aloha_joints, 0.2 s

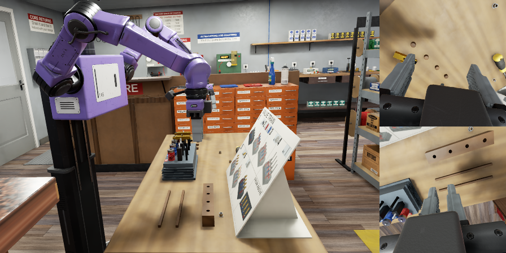R joints 132 22 24 83 -18 -71 37, 579 -245 229, 0 0 -100, 8 -100 0, 18. L joints 155 28 -17 108 -2 -38 44, 475 418 198, 17 -10 -98, 79 -58 20, 88. Torso joints 827. Base. Camera 782 -1055 474, -26 93 -25, 96 26 -5
[2.697, 0.487, -0.295, 1.888, -0.043, -0.656, 0.772, 0.94, 2.297, 0.376, 0.417, 1.440, -0.312, -1.233, 0.644, 0.19, 0.827, 0.000, 0.000, 0.000]

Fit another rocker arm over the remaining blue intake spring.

[2.702, 0.459, -0.323, 1.855, -0.103, -0.831, 0.610, 0.94, 2.297, 0.376, 0.417, 1.440, -0.312, -1.232, 0.643, 0.19, 0.827, 0.000, 0.000, 0.000]
